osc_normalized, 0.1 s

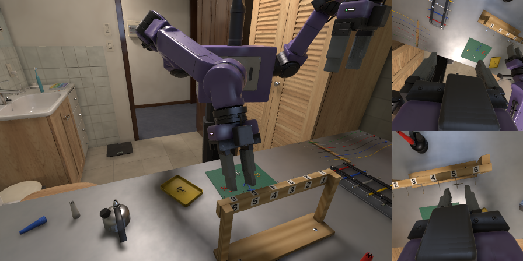R 683 -125 138, 41 13 -90, 29 -96 -1, 34. L 543 137 352, 0 0 -100, 47 -88 0, 94. Camera 997 -242 406, -90 7 -43, 7 100 1

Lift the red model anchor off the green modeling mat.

[-0.036, -0.022, 0.096, -0.013, 0.033, 0.070, 0.28, 0.004, -0.058, -0.068, -0.001, 0.000, 0.052, -1.00]
